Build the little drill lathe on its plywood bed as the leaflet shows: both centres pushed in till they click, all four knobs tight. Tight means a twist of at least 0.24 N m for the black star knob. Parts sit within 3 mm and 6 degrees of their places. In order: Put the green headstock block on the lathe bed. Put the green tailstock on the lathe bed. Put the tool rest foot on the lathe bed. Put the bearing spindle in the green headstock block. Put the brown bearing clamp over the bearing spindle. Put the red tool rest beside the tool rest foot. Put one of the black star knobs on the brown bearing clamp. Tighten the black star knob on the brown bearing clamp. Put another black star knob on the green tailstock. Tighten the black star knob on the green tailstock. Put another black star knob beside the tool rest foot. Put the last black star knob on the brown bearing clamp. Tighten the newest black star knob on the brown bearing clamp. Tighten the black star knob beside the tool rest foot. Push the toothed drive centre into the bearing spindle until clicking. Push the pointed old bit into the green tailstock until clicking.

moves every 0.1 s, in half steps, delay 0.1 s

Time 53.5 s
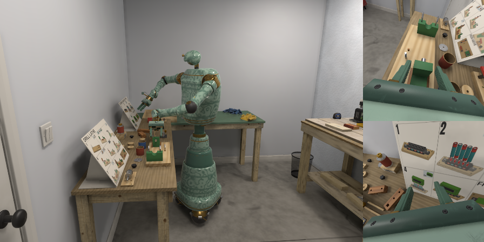C514 R400613803433564464453500588054e454554886 L456625655501558418400499498061e522579670

R525548435502538501500 L531468490501534498500
R525550435500538500500 L534478482502536497500
R525550435500538500503 L535482480502538497500
R525550435502538501500 L534482482502538497500
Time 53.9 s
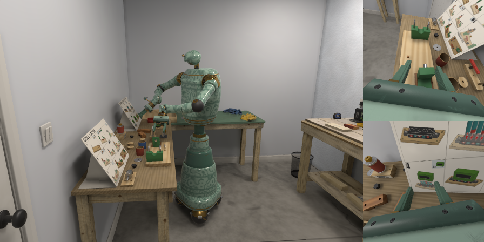C514 R405624789425564483479501598054e447575866 L462619653481559421403500523061e536573658

R525550435503538499500 L534482482501536498500
R525550435501536498500 L534482482501536498500
R526548436500536500500 L536482483504538498500
R529550435502538501500 L534482485504538498500
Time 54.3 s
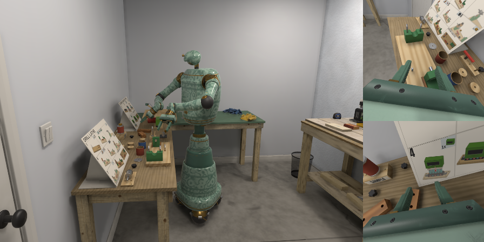C514 R410635775424564504506501600057e450593842 L470615649461560430413501549061e553563650

R527546439502536501500 L534482485503538499500
R518528462500522500500 L534482485503538499500
R508510488 L534480485502538497500
R502502501 L534480489502538497500
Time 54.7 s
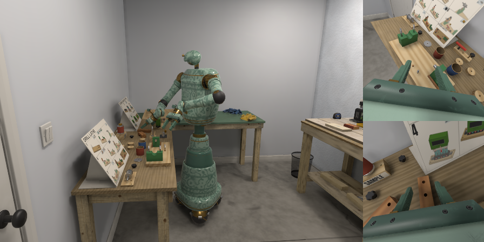C514 R414642765426564520526500596057e457600826 L477611646444561445430501572061e572554647

L534480489503538499500
L536482486503538499500
L537484484504538498500
L538482487504538498500
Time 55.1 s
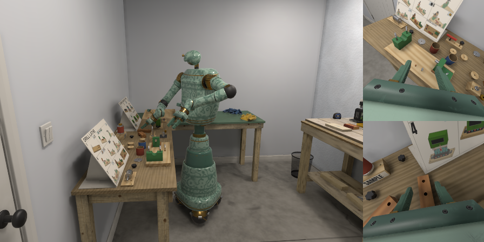C514 R414642765426564520526500597057e457600827 L484607643432563463453501588061e590545650

L534482489503534499500
L520486492502522501500
L508494496
hold
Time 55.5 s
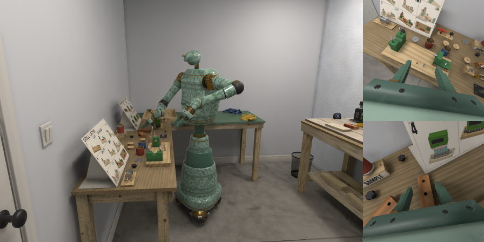C514 R414642765426564520526500597057e457600827 L490604641426564478472500596061e598542653

hold
hold
hold
R499500502
hold
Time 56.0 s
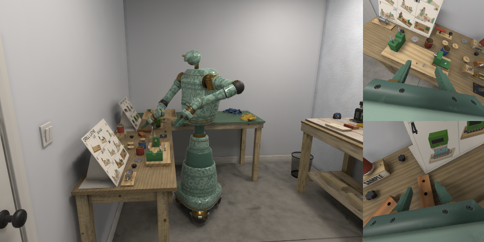C514 R414642765426564520526500597057e457600827 L490604641426564478472500596061e598542653

hold
R500498500
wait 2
R492516504501502503497
R486532507501502503495
R481538507
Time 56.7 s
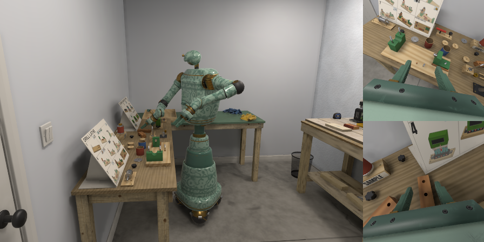C514 R413645766425563521527500596052e457600826 L490604641426564478472500596061e598542653

R484534506
R492520504
R499506502 L500498500
hold
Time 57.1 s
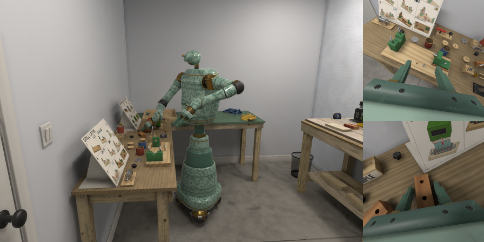C514 R410651766425563521527500596052e456599826 L490604641426564478472500596061e598542653

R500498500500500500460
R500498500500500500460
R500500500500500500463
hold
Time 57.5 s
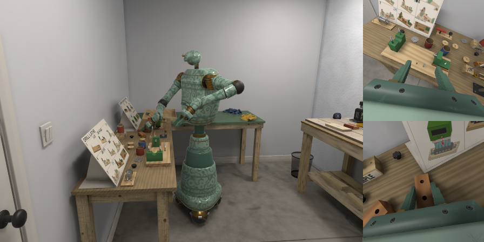C514 R410650766425563521527500596036e456599826 L490604641426564478472500596061e598542653

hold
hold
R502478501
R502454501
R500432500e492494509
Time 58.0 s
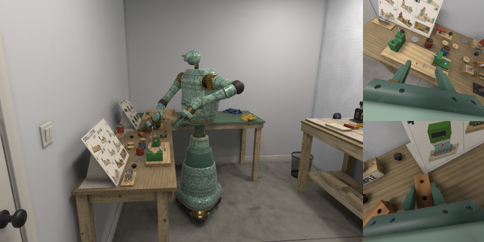C514 R410646766425563520527500596036e456599827 L490604641426564478472500596061e598542653

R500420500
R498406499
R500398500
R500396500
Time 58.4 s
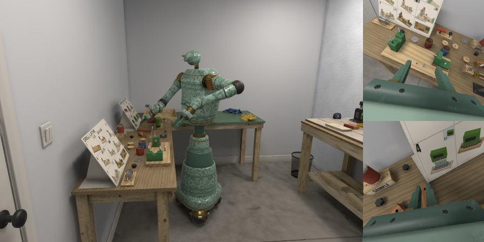C514 R410627766426564520527500596000e455599827 L490604641426564478472500596061e598542653

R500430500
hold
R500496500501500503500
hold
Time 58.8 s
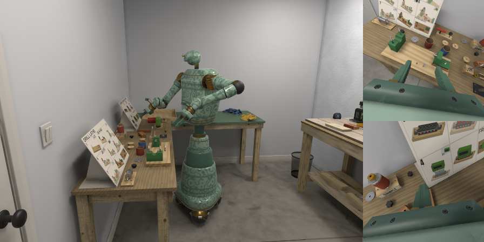C514 R410618766425563521527500596000e457600826 L490604641426564478472500596061e598542653

hold
R506530499500500500519
R509562497500498500539
R509576497
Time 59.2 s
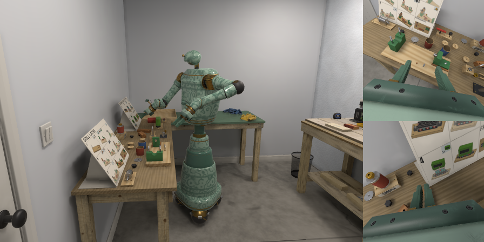C514 R411624766425563520526500597037e456600827 L490604641426564478472500596061e598542653

R510576499498498499521
R511576498
R509570497
R507542497
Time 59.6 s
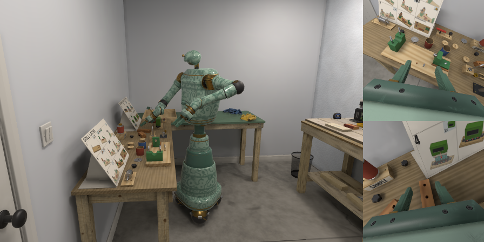C514 R413640765425563519525501597058e457600827 L490604641426564478472500596061e598542653

R503514499
hold
hold
R492514504501498498497
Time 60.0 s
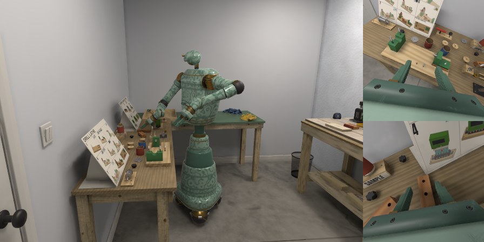C514 R414642765425563519525501597058e457600827 L490604641426564478472500596061e598542653

R484532509501498498494e485488504
R482538509
R484534506
R492520502
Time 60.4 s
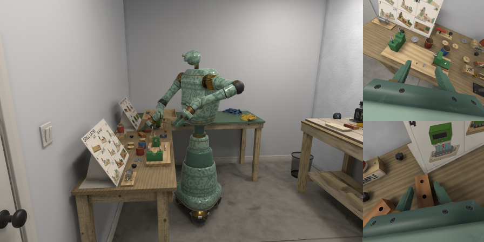C514 R410650766425563519524500597052e455599827 L490604641426564478472500596061e598542653

hold
hold
R502500501500500500460
R499500502500500500460
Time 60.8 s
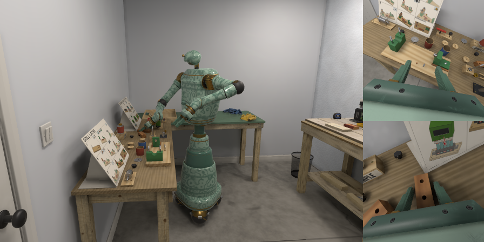C514 R410650766425563519524500597050e455599827 L490604641426564478472500596061e598542653

R500500500500500500460
R500500500500500500490
R500500500500500500490
R500500500500500500490
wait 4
R502478501
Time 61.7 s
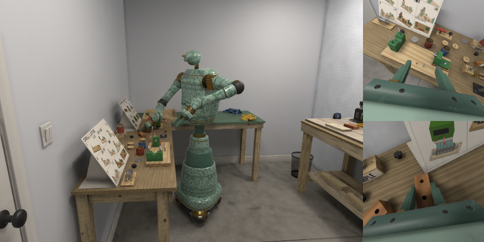C514 R410650766425563519524500597036e455598827 L490604641426564478472500596061e598542653

R502454501
R499432502
R498420499
R498406499
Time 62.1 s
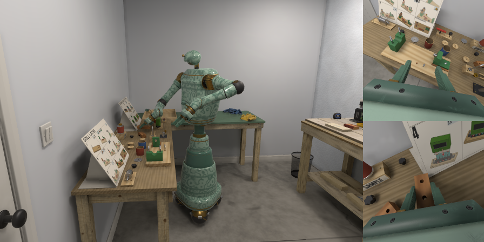C514 R410638766425564518524500597036e454598829 L490604641426564478472500596061e598542653

R498398499e498498496
R498394499
R498400499502500501500
R500436500
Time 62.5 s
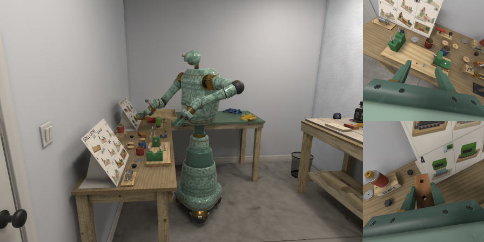C514 R410616766425564518524500597036e455598827 L490604641426564478472500596061e598542653

R500476500
hold
hold
hold
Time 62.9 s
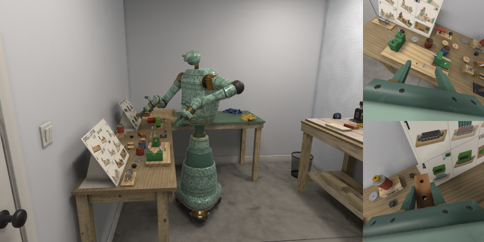C514 R409613766425564519524500597036e455599825 L490604641426564478472500596061e598542653

B501504499
B503511497
B504519496
B506526494
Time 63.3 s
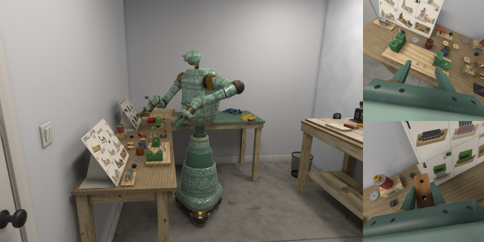C514 R410613763425564519525500597036e457599822 L490604637426564479473500596061e598542648

B508534492
B510540491
B511545489
B512550488
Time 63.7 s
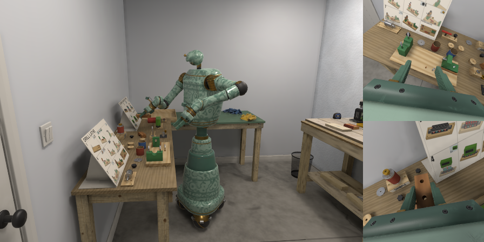C514 R414613750426564521527500596036e462599808 L491604622426564481475500597061e599542630

B513554488
B514557487
B515558486
B515558486
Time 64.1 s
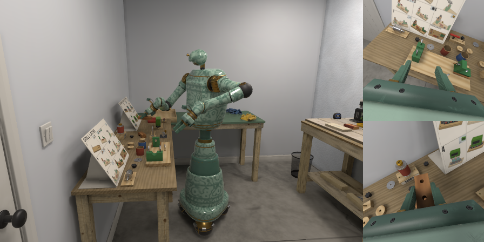C514 R420613731427564524531500595036e470599787 L491604600425564484479500598061e599542604

B514558487
B513556487
B513552488
B512548489
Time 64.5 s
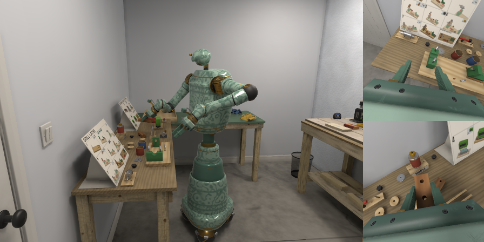C514 R424613712428563527535500594036e476599766 L490604578424564487483500599061e599542578

B511543490
B509537491
B507530493
B505523495
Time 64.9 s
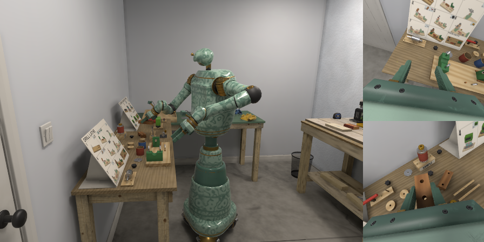C514 R426613699428564529537499593036e480599752 L489605564424564489485500599061e597542561

B504515497
B502507498
B501504499
B500508498
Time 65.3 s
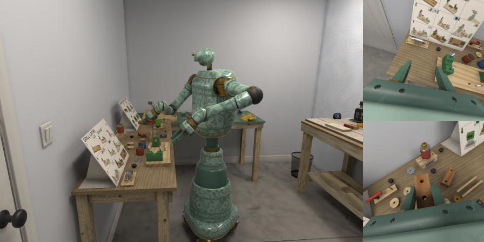C514 R427613696429564529538500593036e481599748 L488604560424564489486500599061e597542556

B501514497
B502521496
B503527494
B503532492
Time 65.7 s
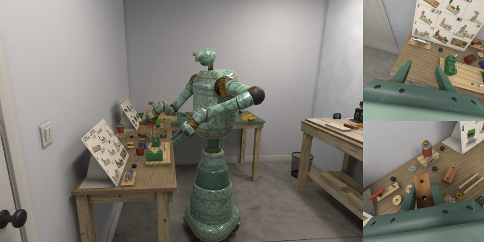C514 R429613689429564530539500592036e484599741 L489604553424564490487500599061e598542547

B503538491
B504543490
B505546490
B505549489
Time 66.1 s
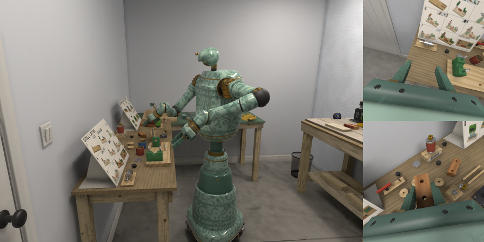C514 R434613676430564532542500591036e490599726 L490604538423564492490500600061e598542529

B505552488
B505554488
B505554488
B505554488
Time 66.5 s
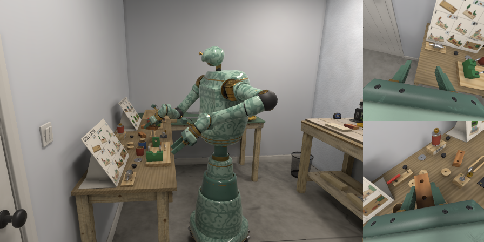C514 R439613658431564535545500589036e497599706 L490604518423564495494500600061e598542506

B505552488
B505550488
B505548489
B504544490
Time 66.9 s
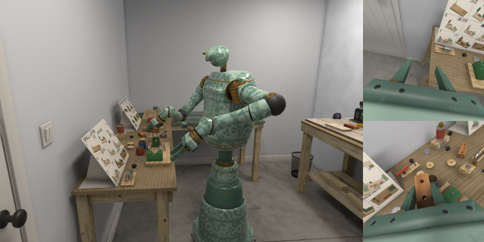C514 R444613642432564537548500588036e503599687 L490604500423564498497500600061e597542484

B504539491
B503535492
B503529494
B502523495
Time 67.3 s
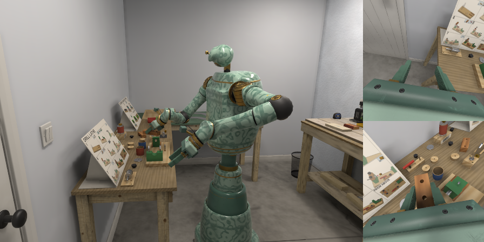C514 R446613630433564539550500587036e507599674 L489604487423564500500500600061e596542468

B501517496
B501510498
hold
B500504499
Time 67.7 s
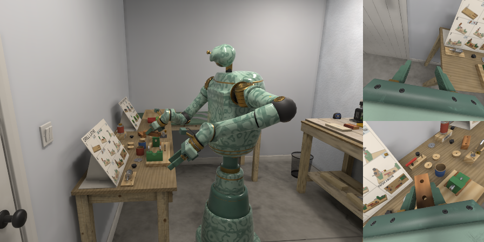C514 R447613626434564539551500586036e508599670 L489604482423564500500500600061e596542463

B499509498
B499515496
B499520495
B499525494
